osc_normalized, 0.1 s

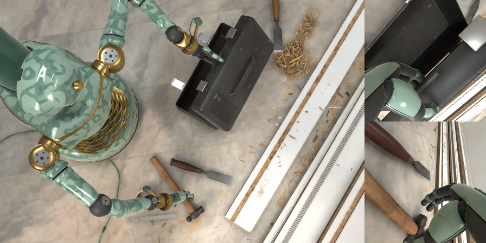R 516 -96 68, 33 -20 -92, 53 85 1, 56, tips 13 5 105, 20 73 105, 5 73 105. L 358 411 298, 99 11 -1, 1 0 100, 18, tips 13 -25 104, 21 -56 105, 5 -54 105. Camera 458 14 1644, -7 10 -99, 84 54 -1

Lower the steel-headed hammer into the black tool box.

[0.000, 0.000, 0.000, 0.000, 0.000, 0.000, -0.39, 0.000, 0.000, 0.000, 0.000, 0.000, 0.000, 0.000, 0.000, 0.000, 0.009, 0.004, 0.008, -0.004, 0.016, 0.007, 0.68, 0.000, -0.008, 0.000, 0.000, 0.000, 0.000, 0.000, 0.014, 0.000]
